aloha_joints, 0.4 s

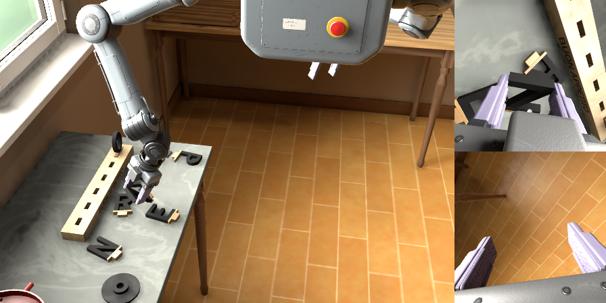R joints 52 13 -63 57 -71 -25 -109, 534 -38 1028, 0 27 -96, 71 -68 -19, 94. L joints -3 70 -108 102 26 -56 -133, -76 485 901, -2 42 -91, 59 74 33, 55. Torso joints 697. Base. Camera -1203 -28 1961, 78 16 -60, 19 -98 -1
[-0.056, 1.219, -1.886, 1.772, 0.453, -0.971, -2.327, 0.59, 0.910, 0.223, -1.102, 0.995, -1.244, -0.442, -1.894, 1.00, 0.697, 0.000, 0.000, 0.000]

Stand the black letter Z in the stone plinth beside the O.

[-0.002, 1.231, -1.541, 1.777, -0.353, -1.253, -2.235, 0.48, 0.910, 0.224, -1.102, 0.995, -1.245, -0.442, -1.894, 1.00, 0.697, 0.000, 0.000, 0.000]
